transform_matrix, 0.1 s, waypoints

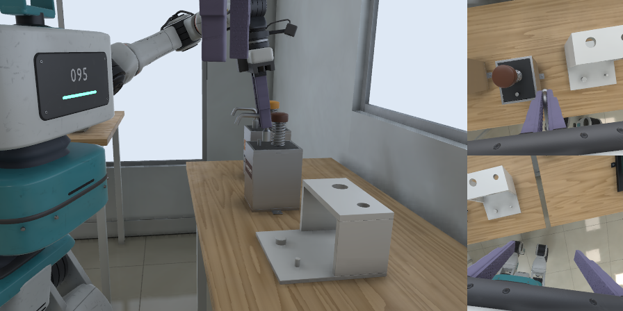R 422 -126 1156, 0 0 -100, 0 -100 0, 128. L 414 325 993, 16 5 -99, 35 -94 1, 9. Base. Camera 528 -621 1159, -19 95 -25, 98 20 2
right matrix: 1.000 0.000 0.000 0.422 0.000 -1.000 0.002 -0.126 0.000 -0.002 -1.000 1.156; gripper: 0.128
left matrix: 0.924 0.348 0.160 0.414 0.345 -0.937 0.049 0.325 0.167 0.010 -0.986 0.993; gripper: 0.009
base: 0.000 0.000 0.000

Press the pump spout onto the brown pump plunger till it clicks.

right matrix: 1.000 0.000 0.000 0.422 0.000 -1.000 0.000 -0.126 0.000 0.000 -1.000 1.156
left matrix: 0.923 0.352 0.158 0.401 0.347 -0.936 0.059 0.361 0.169 0.000 -0.986 0.992; gripper: 0.000
